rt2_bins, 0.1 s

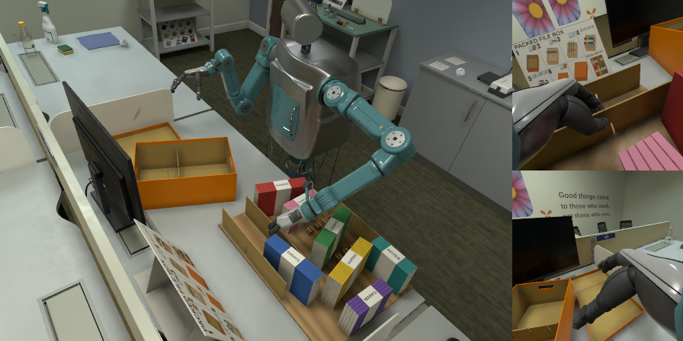R 495 -222 1062, 56 45 -70, 71 -69 12, 96, tips 15 -12 123, 21 106 124, 4 106 125. L 416 432 851, 12 -42 -90, -99 -15 -6, 13, tips 15 -34 124, 21 -62 125, 4 -62 125. Base. Camera 957 1132 1862, -40 -64 -65, -88 48 7

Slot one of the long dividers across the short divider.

0 128 128 128 128 128 128 0 128 128 128 128 128 128 128 128 128 128 128 128 128 128 128 227 129 123 127 128 130 127 128 130 128 128 128 128
